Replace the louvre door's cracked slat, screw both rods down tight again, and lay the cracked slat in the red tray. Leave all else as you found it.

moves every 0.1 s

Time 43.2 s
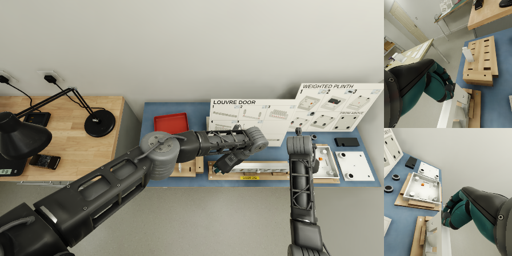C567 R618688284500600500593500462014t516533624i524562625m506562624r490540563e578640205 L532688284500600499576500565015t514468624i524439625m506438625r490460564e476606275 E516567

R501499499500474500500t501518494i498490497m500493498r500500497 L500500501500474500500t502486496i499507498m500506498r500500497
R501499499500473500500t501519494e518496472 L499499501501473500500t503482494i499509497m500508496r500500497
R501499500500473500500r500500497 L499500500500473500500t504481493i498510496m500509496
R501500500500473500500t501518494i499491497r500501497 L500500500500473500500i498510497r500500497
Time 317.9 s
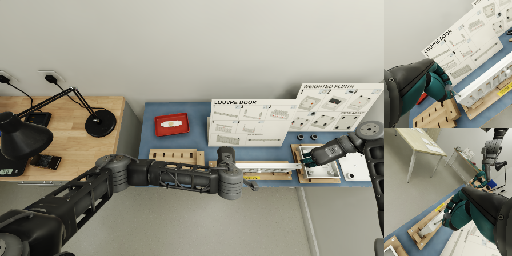C567 R619673283497600501408497460014t515532624i521560625m503560625r490540566e614607215 L533672285502600499491499400014t514469624i520439625m504440625r490460566e438632268 E516567

R501514500500481500500 L500514500500481500500
R501514501500481500500 L500514501500481500500
R500514500500482499500 L500514500500481500500
R500514500500482499500 L500514500501481500500
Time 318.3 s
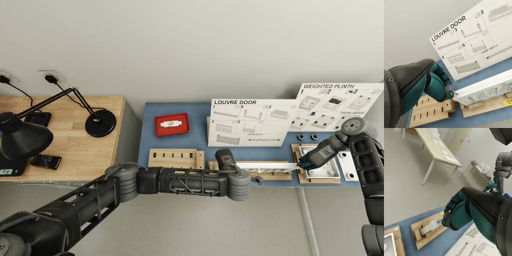C567 R620679283497600500423497436014t515532624i521560625m503560625r490540566e611608223 L533678285503600499520499402014t514469624i520439625m504440625r490460566e444635261 E516567

R500514500500482499500 L500514500501482500500e516502489
R500513501500483500500 L500513500500482500500e515500491
R500511501500486500500 L499511500500484500500e514498496
R500509500500489499500 L500510500500488500500e511496502
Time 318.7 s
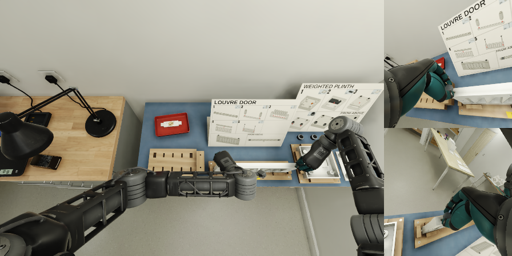C567 R620684283496600499440497420014t515532624i521560625m503560625r490540566e607608228 L533683285503600500543499410014t514469624i520439625m504440625r490460566e451635257 E516567

R500508500500493499500 L500509501500493500500e507496505
R500508500500497500500 L500508501500497500500e504497504
R500509500500499500500 L500508500500499500500e502497504
R500508500 L500508500e501497504
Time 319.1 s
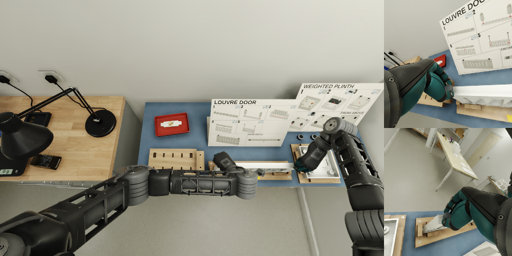C567 R620688283497600499444497417014t515532624i521560625m503560625r490540566e605608230 L533687285503600500548499412014t514469624i520439625m504440625r490460566e453634259 E516567

R500505500 L500505500e500499503
L500502500
hold
hold
R501500500500508498500 L500500500500507502500e496496509
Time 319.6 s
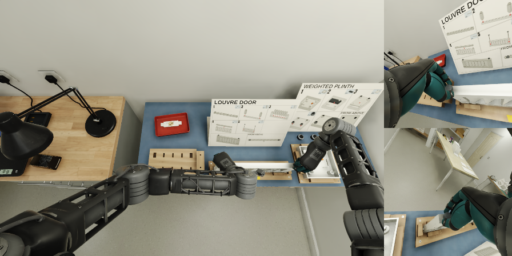C567 R620689283497600499444497417014t515532624i521560625m503560625r490540566e604609231 L533688285503600500547499412014t514469624i520439625m504440624r490460566e453633260 E516567

R501500499501516497500 L499500500500516503500
R500500499501521498500 L499500500500521502500
R500500499500523499500t500502501i500498501m503499500 L499501499500523501500
R500500500500525500500t501503501i500497501m504498500 L499500500500525500500e479493517
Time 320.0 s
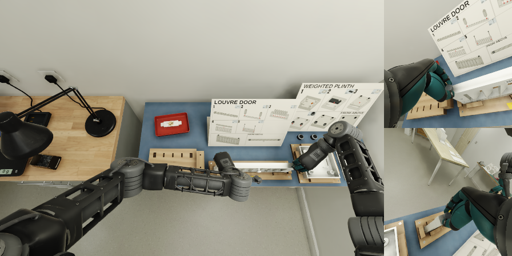C567 R620689283500600500423500436015t514531624i521561625m503561625r490540566e606610226 L533688285500600500521500402014t516469624i520439625m504440624r490460566e447632265 E516567

R500500499500527500500t501505501i499496500 L499500500499526500500
R500501498500527500500t502508500i499495499m502495499 L499500500499526500500t498498500i501503500m500501502
R500501499501527500500t503510499i499494498m499493498 L499500500500527500500t498496499i502504500
R500501499501527500500t505512497i499493497m498491497 L499500500500527500500i502506500m501501503
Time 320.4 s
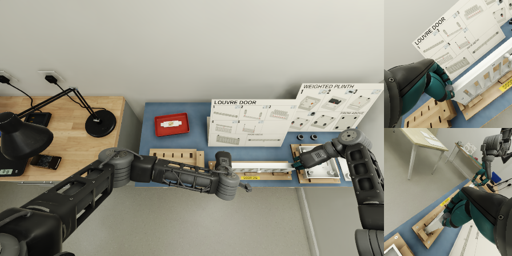C567 R619689283500600500404500471015t513531626i521561627m506562627r490540566e609612218 L533688285500600500483500402015t516470625i522439626m504440626r490460566e438628272 E516567

R500502499500527500500 L499501500500527500500t498492499i501507499m501501501e480487517
R500502499500527501500e508503474 L500501500500527499500t498490498i499509498m501502499
R500501499500527501500t501503497i500498499m499498498 L499501500499527499500t499488497i497508496m500501496
R500501498500527500500t501504495i501496498m499498497 L499501500499527500500
